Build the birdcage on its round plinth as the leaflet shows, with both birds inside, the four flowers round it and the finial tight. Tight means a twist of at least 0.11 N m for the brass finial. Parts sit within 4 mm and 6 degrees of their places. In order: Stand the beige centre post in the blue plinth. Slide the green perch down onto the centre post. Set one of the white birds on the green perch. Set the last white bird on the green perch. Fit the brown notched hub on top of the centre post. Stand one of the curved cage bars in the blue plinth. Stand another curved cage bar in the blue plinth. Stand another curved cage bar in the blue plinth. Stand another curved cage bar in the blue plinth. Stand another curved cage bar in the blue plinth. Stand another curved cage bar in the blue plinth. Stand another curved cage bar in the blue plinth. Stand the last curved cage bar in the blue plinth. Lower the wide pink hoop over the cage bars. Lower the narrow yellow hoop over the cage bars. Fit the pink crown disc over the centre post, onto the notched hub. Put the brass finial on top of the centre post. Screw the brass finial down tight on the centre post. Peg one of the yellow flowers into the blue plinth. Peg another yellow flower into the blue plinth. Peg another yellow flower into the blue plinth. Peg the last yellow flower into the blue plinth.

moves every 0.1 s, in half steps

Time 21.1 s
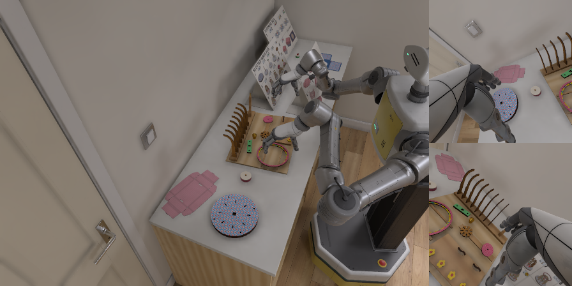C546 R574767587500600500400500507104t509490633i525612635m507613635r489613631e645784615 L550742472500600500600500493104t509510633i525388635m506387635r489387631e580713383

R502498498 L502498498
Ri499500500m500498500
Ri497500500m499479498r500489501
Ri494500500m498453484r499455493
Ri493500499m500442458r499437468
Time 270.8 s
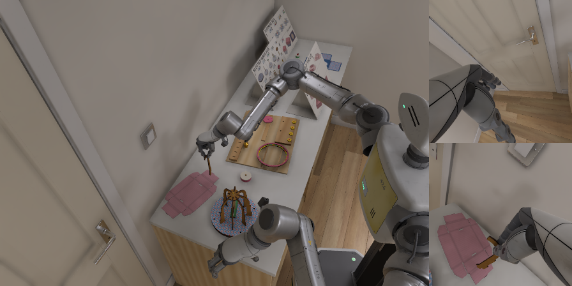C546 R470770488496600496402497519000t517543633i518557635m507548568r488547560e569697535 L498722345500600500597500523104t509510633i525388635m506387635r489387631e554693269

R507496463498462500500t502525489
R509494465498464500500t502525489
R509494465498464500500t502525489
R511494463498464502500t502525489e494484495
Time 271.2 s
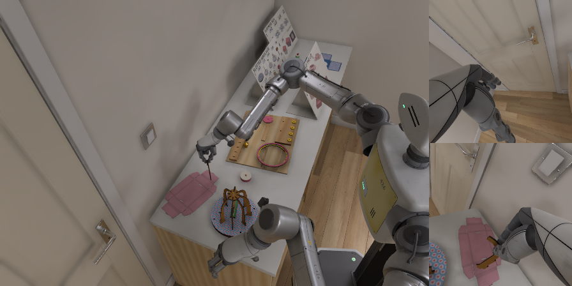C546 R471769481497600494400497494000t517543633i518557635m507548568r488547560e569696535 L498722345500600500597500523104t509510633i525388635m506387635r489387631e554693269

R511494463498464502500t502525489
R513494465498462500500t502525489
R513496465498462500500t502525489
R515496465498464500500t502525489
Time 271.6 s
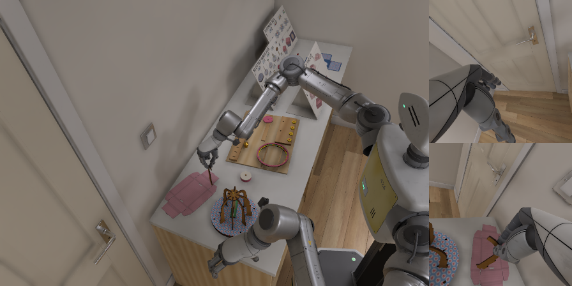C546 R473768472498600493407496463000t517543633i518557635m507548568r488547560e568692533 L498722345500600500597500523104t509510633i525388635m506387635r489387631e554692269

R515496465498464498500t502525489
R515496463498462498500t502525489
R515496463498462500500t502525489
R517498464498464500500t502525489
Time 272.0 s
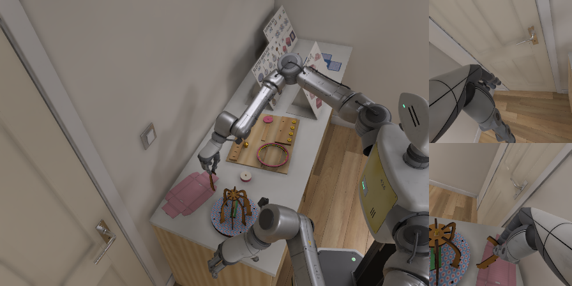C546 R476768463501600491422495438000t517543633i518557635m507548568r488547560e565687530 L498722345500600500597500523104t509510633i525388635m506387635r489387631e554692269

R515498465500464500500t502525489
R515498465500462498500t502525489
R517500462498462498500t502525489
R517502464498462500500t502525489
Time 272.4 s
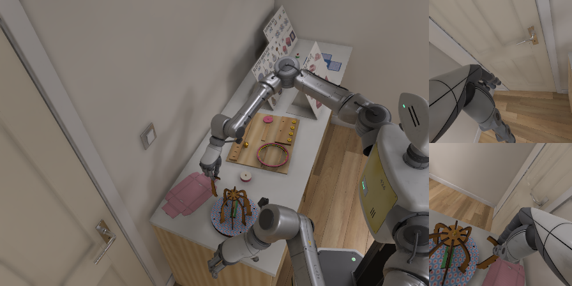C546 R479768456503600491442495419000t517543633i518557635m507548568r488547560e561689527 L498722345500600500597500523104t509510633i525388635m506387635r489387631e554692269

R515504465500462500500t502525489
R515506467500464498500t502525489
R515510467498464498500t502525489
R513512469498464498500t502525489e467532469
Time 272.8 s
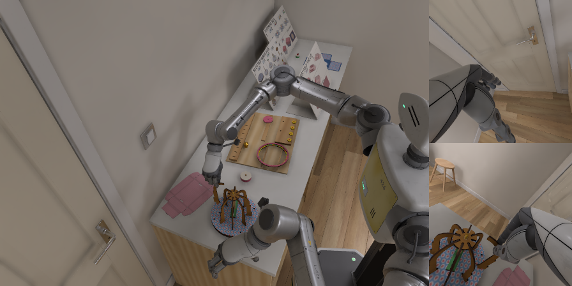C546 R482771448506599491467494406000t517543633i518557635m507548568r488547560e556697523 L498722345500600500597500523104t509510633i525388635m506387635r489387631e554692269

R512516473500468498500t502525489
R508520479500476500500t502525489
R507526485500484500500t502525489
R505528492500492500500t502525489
